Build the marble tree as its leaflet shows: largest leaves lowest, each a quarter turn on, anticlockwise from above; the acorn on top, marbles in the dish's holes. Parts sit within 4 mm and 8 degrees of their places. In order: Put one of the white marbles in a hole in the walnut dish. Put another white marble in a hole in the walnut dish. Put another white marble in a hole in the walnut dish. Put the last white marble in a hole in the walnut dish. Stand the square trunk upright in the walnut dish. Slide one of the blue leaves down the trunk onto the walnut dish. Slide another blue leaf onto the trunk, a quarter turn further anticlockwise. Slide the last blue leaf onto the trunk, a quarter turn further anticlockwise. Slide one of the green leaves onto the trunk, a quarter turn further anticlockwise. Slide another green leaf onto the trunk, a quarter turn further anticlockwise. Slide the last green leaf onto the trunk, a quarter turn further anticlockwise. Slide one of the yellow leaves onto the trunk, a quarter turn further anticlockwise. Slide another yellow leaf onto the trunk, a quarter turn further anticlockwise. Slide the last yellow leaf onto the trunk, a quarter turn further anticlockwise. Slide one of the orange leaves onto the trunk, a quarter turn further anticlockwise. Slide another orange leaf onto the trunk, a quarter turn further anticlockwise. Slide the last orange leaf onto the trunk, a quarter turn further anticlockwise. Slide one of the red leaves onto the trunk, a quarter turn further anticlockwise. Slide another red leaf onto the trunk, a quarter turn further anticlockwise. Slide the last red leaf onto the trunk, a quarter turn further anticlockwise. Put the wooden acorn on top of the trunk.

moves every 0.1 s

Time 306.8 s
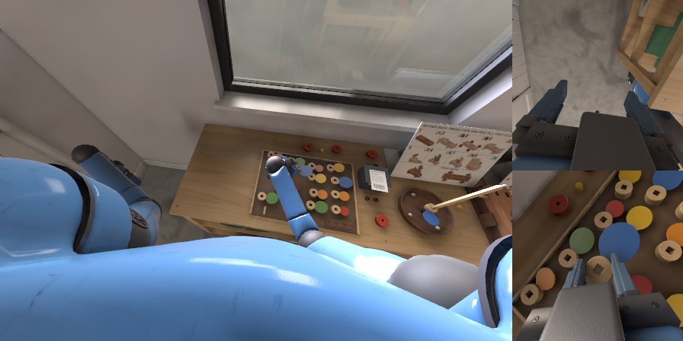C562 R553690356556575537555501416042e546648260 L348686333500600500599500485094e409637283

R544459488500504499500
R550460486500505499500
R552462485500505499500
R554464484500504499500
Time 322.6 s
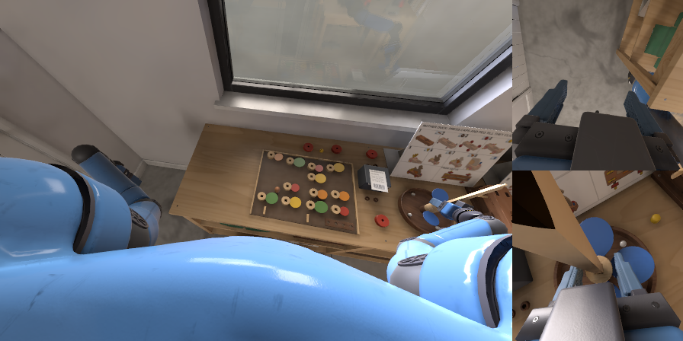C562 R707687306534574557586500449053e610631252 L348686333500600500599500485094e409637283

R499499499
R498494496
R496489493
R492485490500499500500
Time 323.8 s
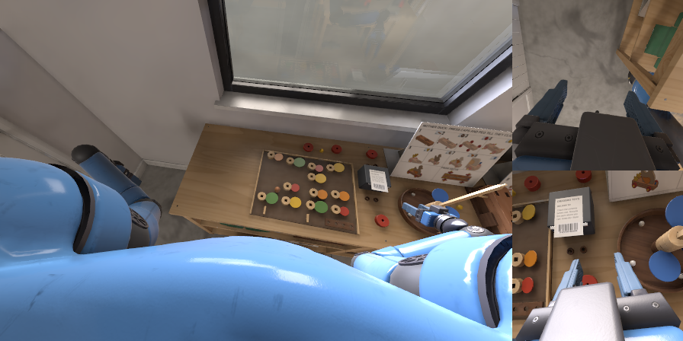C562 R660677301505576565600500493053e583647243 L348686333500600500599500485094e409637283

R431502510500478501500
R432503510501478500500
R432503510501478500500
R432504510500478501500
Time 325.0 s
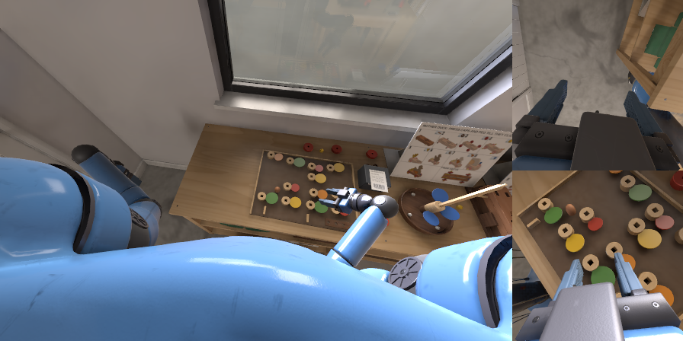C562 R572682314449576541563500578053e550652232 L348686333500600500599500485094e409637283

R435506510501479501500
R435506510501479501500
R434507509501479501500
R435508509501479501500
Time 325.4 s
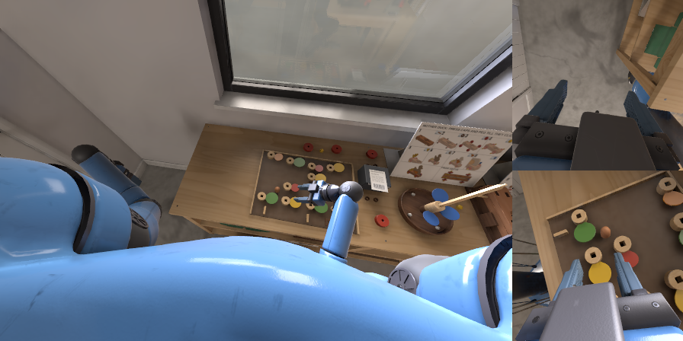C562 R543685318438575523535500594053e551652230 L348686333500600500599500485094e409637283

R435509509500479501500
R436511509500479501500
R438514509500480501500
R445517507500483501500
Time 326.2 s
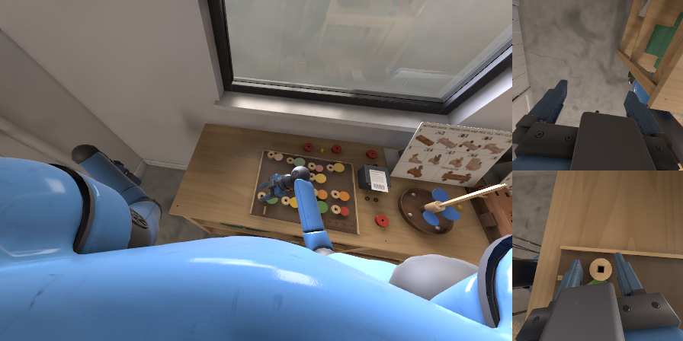C562 R505698323433574495493500600053e553651246 L348686333500600500599500485094e409637283

hold
hold
hold
R500504500
R500509500
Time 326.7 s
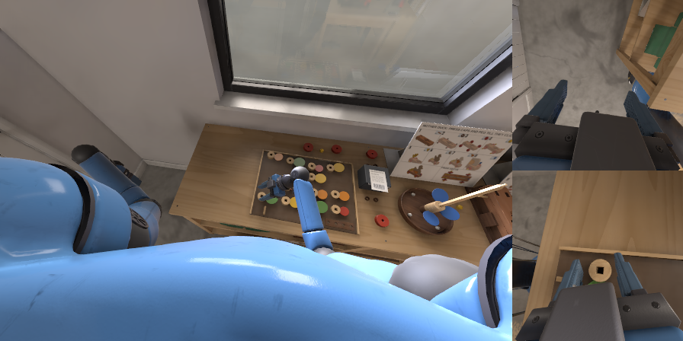C562 R504699323433574495493500600053e553651247 L348686333500600500599500485094e409637283

R500515499
R500519500
R500516500
R500510500
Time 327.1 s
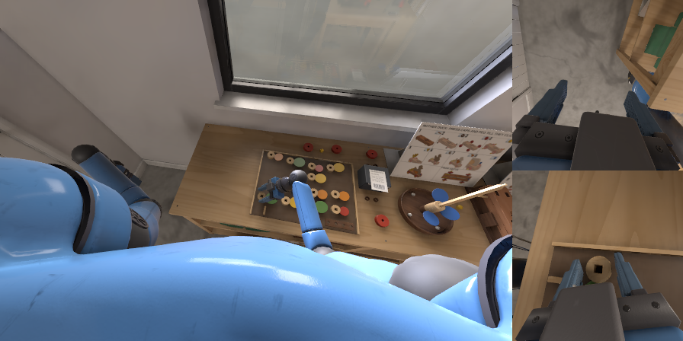C562 R504706323433574495493500600053e553651247 L348686333500600500599500485094e409637283

R500505499
hold
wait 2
R500500500500500500460
R500500500500500500460
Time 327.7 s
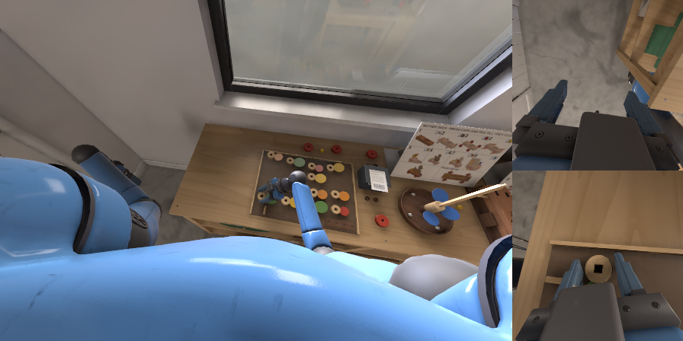C562 R504707323433574495493500600053e553651247 L348686333500600500599500485094e409637283

R500500500501500500460
hold
hold
R500499500500500500460
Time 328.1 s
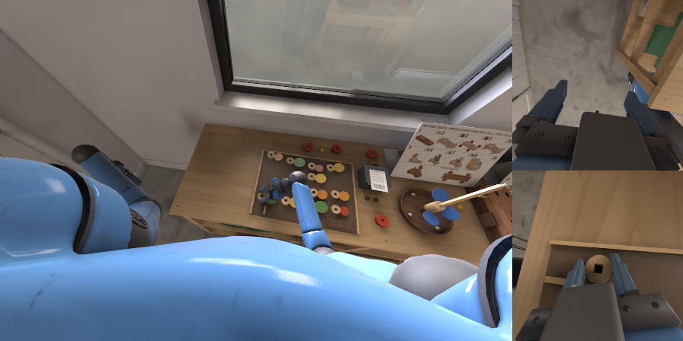C562 R504707323433574496493499600042e553651247 L348686333500600500599500485094e409637283

R500499500500500500490
R500500500500500500490
R500496500500500500490
R500489500
R502482500500501500500
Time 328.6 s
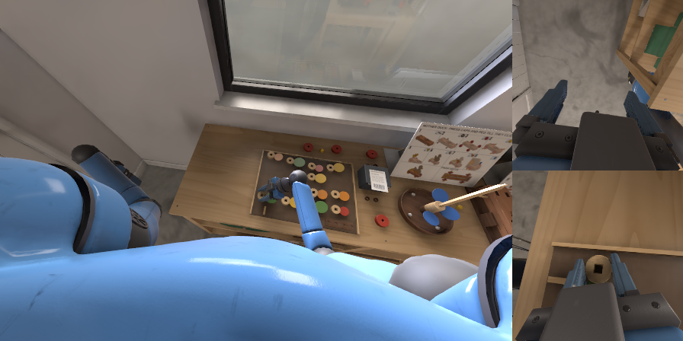C562 R504704323433574496494499600042e553651247 L348686333500600500599500485094e409637283

R505476500499502500500
R515470501500508500500
R529465503500516500500
R542464503500523501500
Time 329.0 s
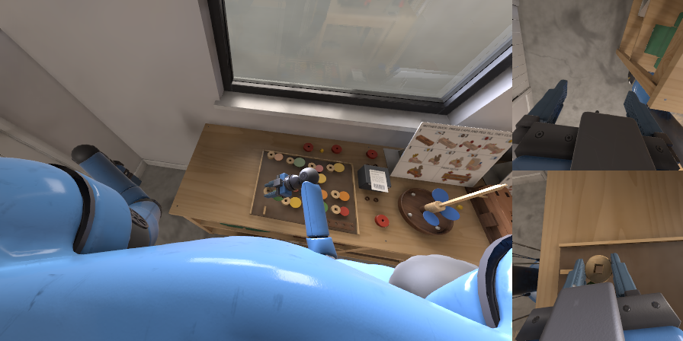C562 R514690324434574508511499599042e554652241 L348686333500600500599500485094e409637283

R552466503500527501500
R557470502499529500500
R560472502499531500500
R561474503500531500500
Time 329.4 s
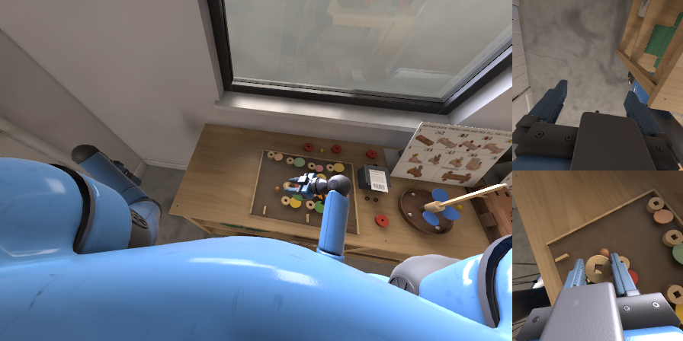C562 R539677325443574536553500585042e552652230 L348686334500600500599500485094e409637283

R561476502500531500500
R563476501500531499500
R564476500500531499500
R564476499500531500500
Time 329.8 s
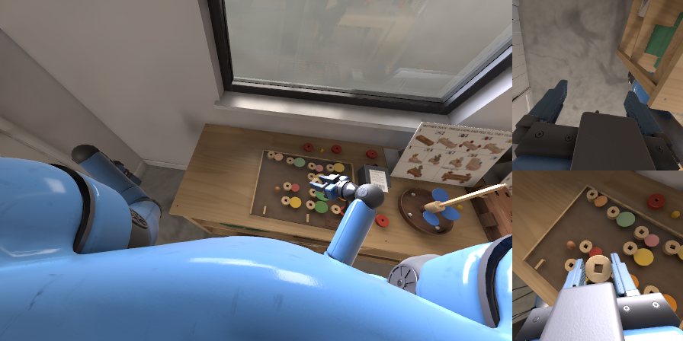C562 R566666325465574557585500552042e549651227 L348686333500600500599500485094e409637283

R565476498500532500500
R566476498500532499500
R566476497500531499500
R566476495500531500500
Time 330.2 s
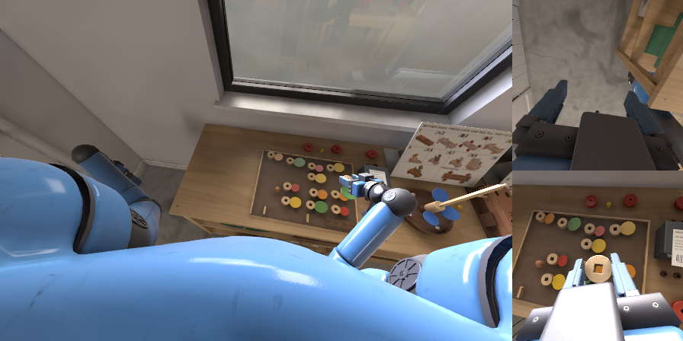C562 R595655323495574567600500508042e550652232 L348686333500600500599500485094e409637283

R567476494500532500500
R567476494500532500500
R566475493500531499500
R566475492499531499500
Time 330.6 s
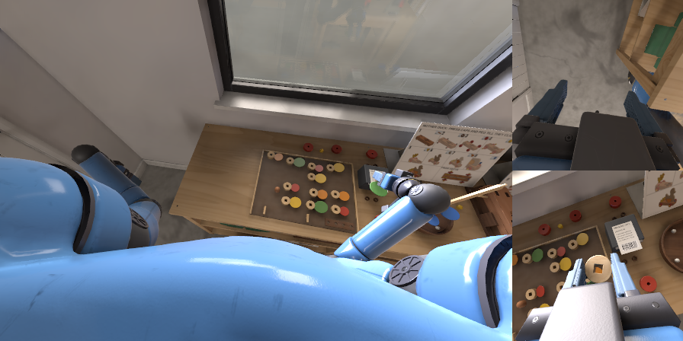C562 R623644320526574562592500462042e560652241 L348686333500600500599500485094e409637283

R567475491499532500500
R566475491500531500500
R565474490500531499500
R564474488500531499500
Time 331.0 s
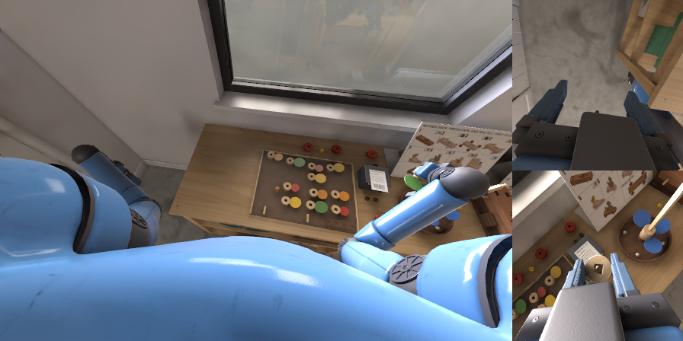C562 R652633316551574544565500424042e576647253 L348686333500600500599500485094e409637283

R564474488500531500500
R563474488500531500500
R562473487499532500500
R561473486499532499500
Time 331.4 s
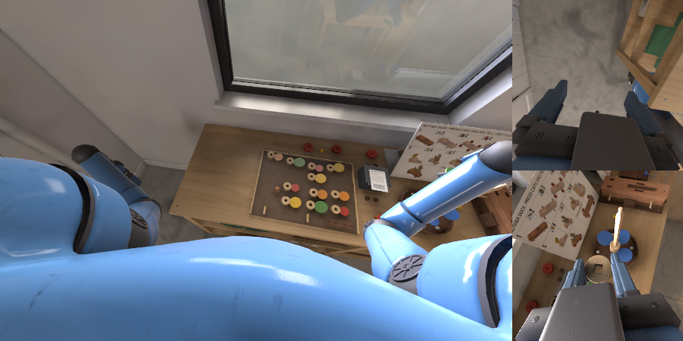C562 R679622310564575516523501403042e594637266 L348686333500600500599500485094e409637283

R560473486500531499500
R557474487500529499500
R551476488500526500500
R539481490500521500500
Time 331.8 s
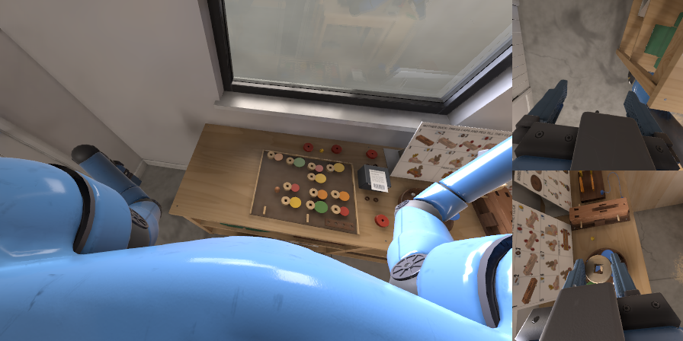C562 R702612304565575488482501402042e611620275 L348686333500600500599500485094e409637283

R525487493500514499500
R514493497500507499500
hold
hold
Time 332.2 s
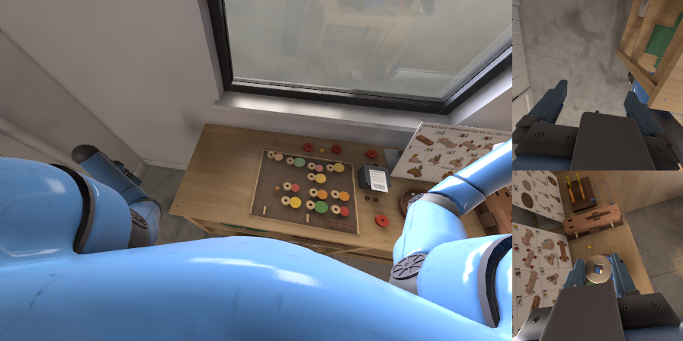C562 R707610303564574482473501404042e616613278 L348686333500600500599500485094e409637283

R500499500
hold
hold
R500507500
R500516500
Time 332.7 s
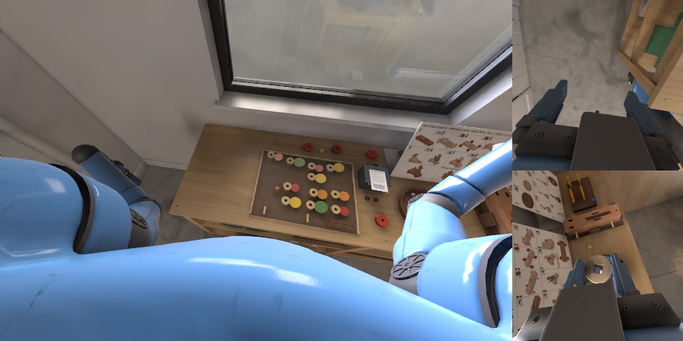C562 R707611303564574482473501404042e616613277 L348686333500600500599500485094e409637283

R500525501
R500530501
R500530500
R500528500
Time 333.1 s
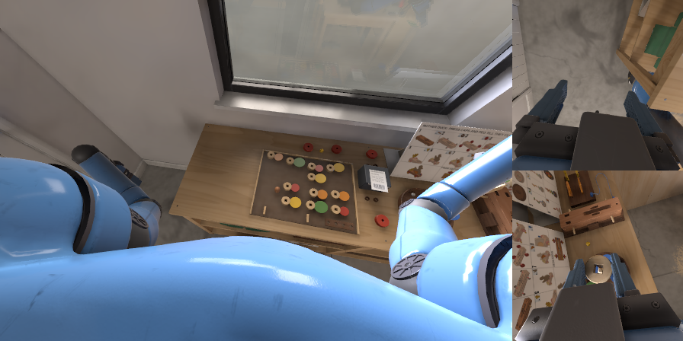C562 R708623304564574482473501404042e612619275 L348686333500600500599500485094e409637283

R500525500
R500523500500500500500
R499531500
R499542500
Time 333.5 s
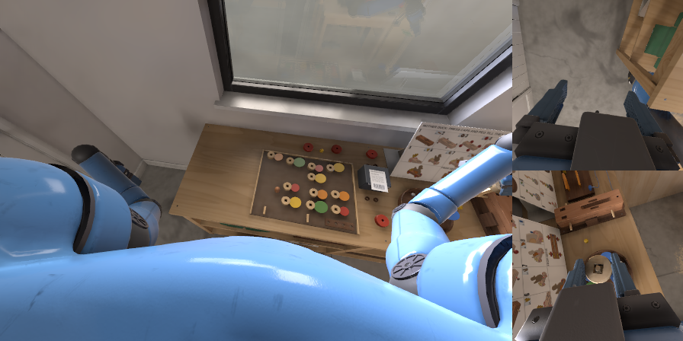C562 R708635304564574482472500404042e609623273 L348686333500600500599500485094e409637283

R500552500
R500556499
R500558499500500500500
R499558499
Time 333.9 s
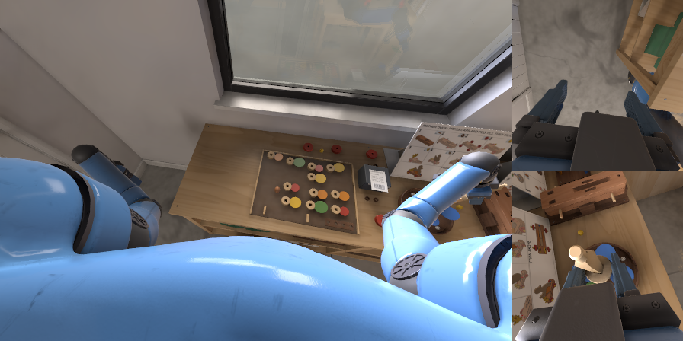C562 R708659303564574481472500404042e604628270 L348686333500600500599500485094e409637283

R499555500
R499549500
R500535500
R500521500
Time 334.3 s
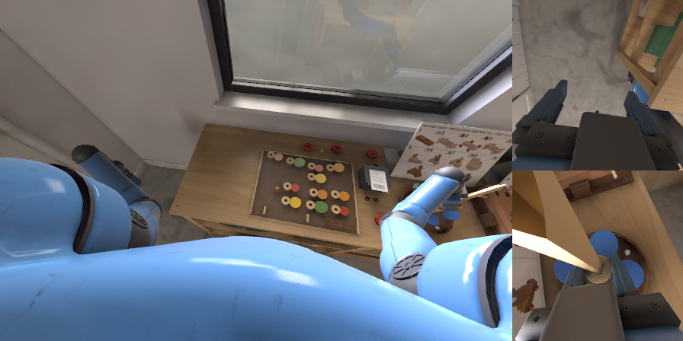C562 R707681303564574481472500404042e604629270 L348686333500600500599500485094e409637283

R500509500
hold
hold
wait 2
R500500500500500500511
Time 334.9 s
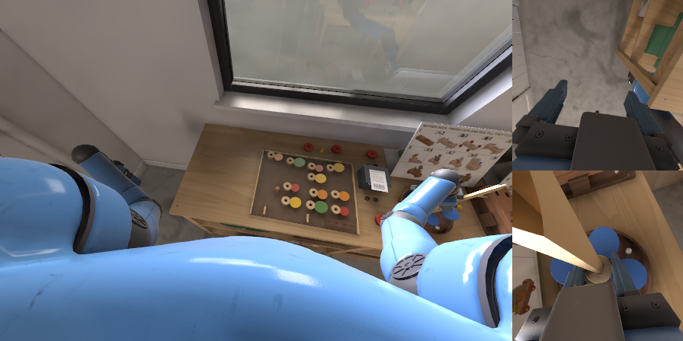C562 R707683303564574482472500404042e604629270 L348686333500600500599500485094e409637283

hold
hold
hold
R498497500
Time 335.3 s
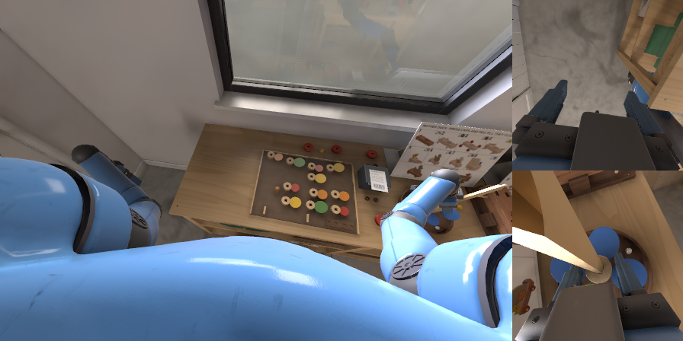C562 R707683304564574482472500404053e604629270 L348686333500600500599500485094e409637283

R494491501
R489486503500499500500
R485483506500498500500
R476484512500493500500
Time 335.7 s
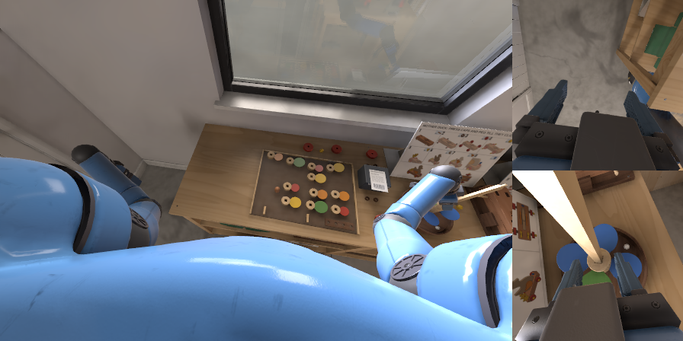C562 R702677306565574484475501403053e600632269 L348686333500600500599500485094e409637283

R464485520500486500500
R453489527500480501500
R447493531500475501500
R443498533500471501500
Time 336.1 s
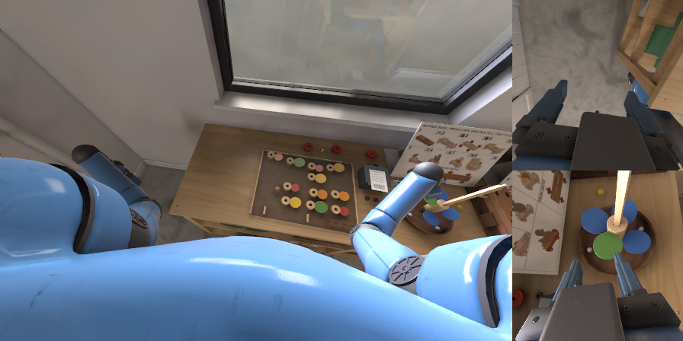C562 R681672318566575506508500400053e585642263 L348686333500600500599500485094e409637283

R441501533500469500500
R441503533500469500500
R441505533500469501500
R441505534500469501500
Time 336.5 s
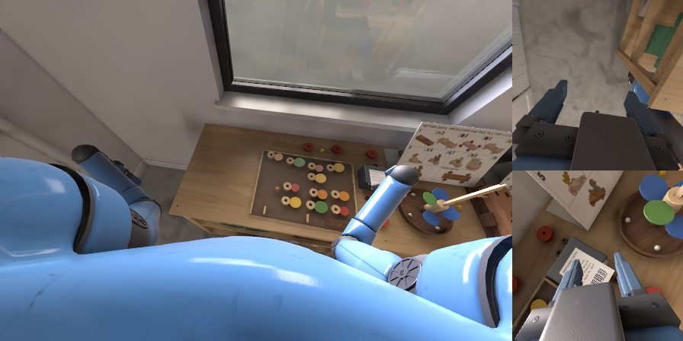C562 R654674333556576534552500415053e571648255 L348686333500600500599500485094e409637283

R440506533500469500500
R439506532500469500500
R439507531500469500500
R439507530500469501500
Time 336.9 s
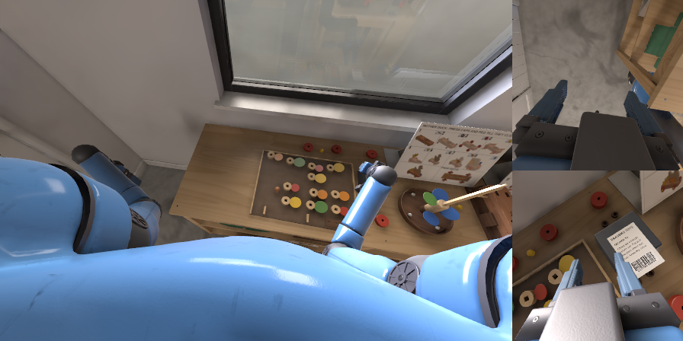C562 R628676346535576555585499447053e564650250 L348686333500600500599500485094e409637283

R438508529500469501500
R438508528501468500500
R437509528501468500500
R437509527501469501500
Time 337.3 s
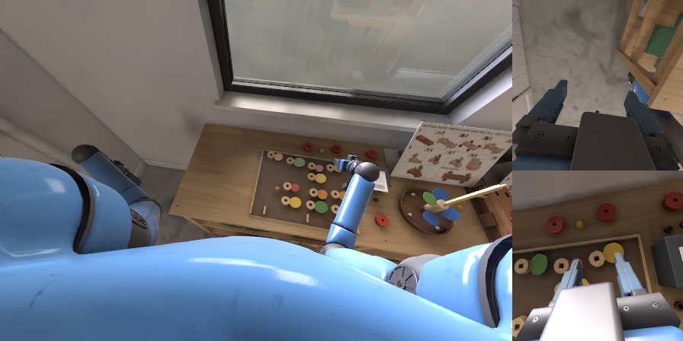C562 R601680359506575565600499491053e561651250 L348686333500600500599500485094e409637283

R437509526500469501500
R438510525500469501500
R438511524501469501500
R438513523501468501500
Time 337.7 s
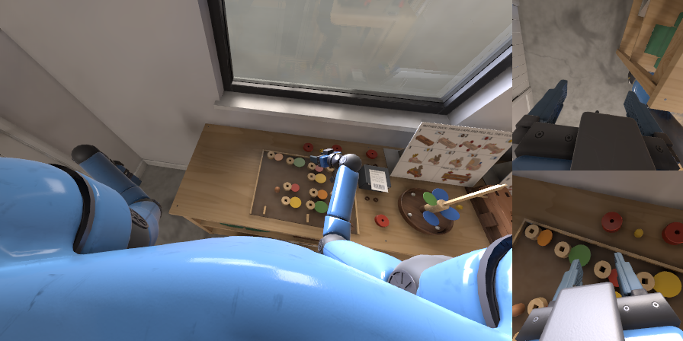C562 R573685369476575561593500537053e561649257 L348686333500600500599500485094e409637283

R438516522501468501500
R443520519500471501500
R450523516500475501500
R464522511501482501500
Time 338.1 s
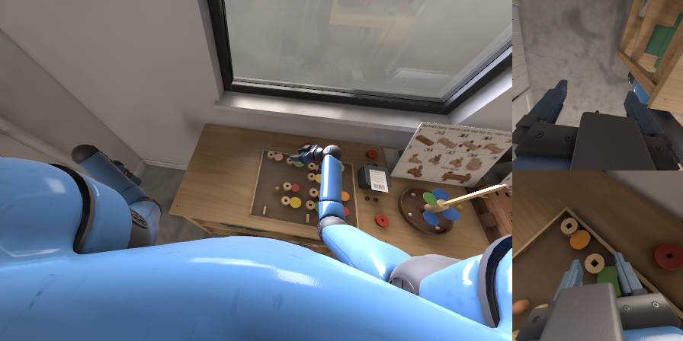C562 R550694377453574547571500571053e562645270 L348686333500600500599500485094e409637283

R480518505501490500500
R492512502500495500500
hold
R500501500
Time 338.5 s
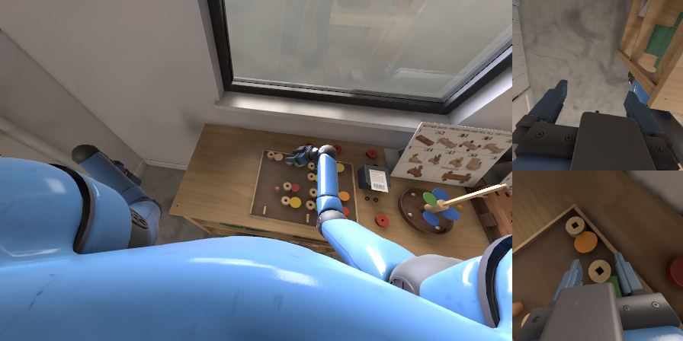C562 R546698378449574544565500576053e561643275 L348686333500600500599500485094e409637283

hold
hold
R499503500
R500508499
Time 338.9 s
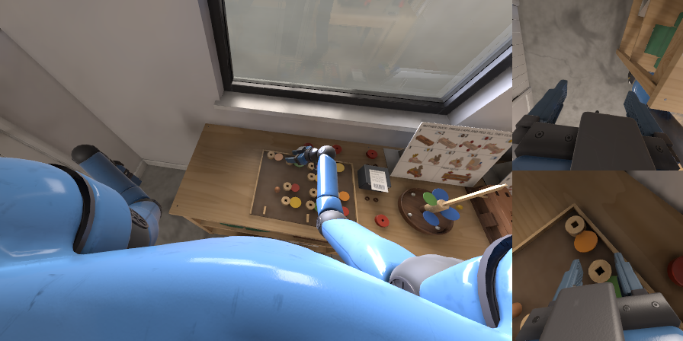C562 R546699378449574544566500576053e561643275 L348686333500600500599500485094e409637283

R500515499
R500520499
R500517500
R500510500
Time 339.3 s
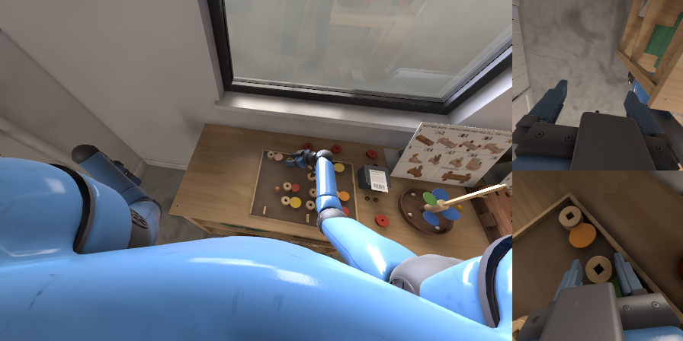C562 R546706378449574544566500576053e561642276 L348686333500600500599500485094e409637283

R500504500
hold
hold
R500500500500501500460
R500500500500500500460
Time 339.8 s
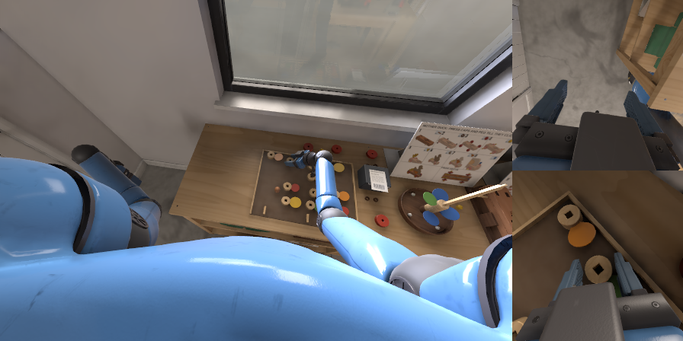C562 R546707378450574544566500575053e562642276 L348686333500600500599500485094e409637283

R500500500500500500460
hold
hold
R500499499500500500460
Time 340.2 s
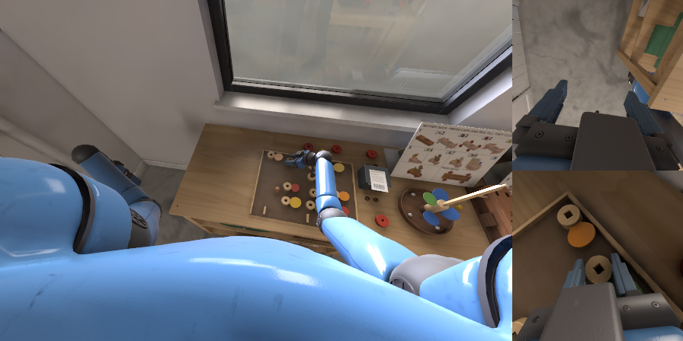C562 R546707378450574544566500575043e562642276 L348686333500600500599500485094e409637283

R500498499500500500490
R500492500500500500490
R501485500500500500490
R503479499
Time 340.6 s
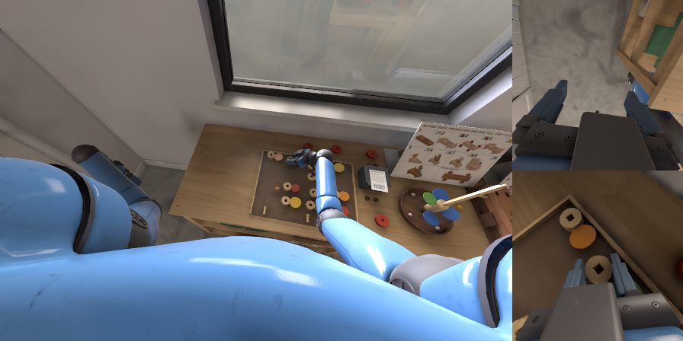C562 R546704378450574544566500575043e561643275 L348686333500600500599500485094e409637283

R509474497500502500500
R522468493500507500500
R536463489500511500500
R547464484500514500500
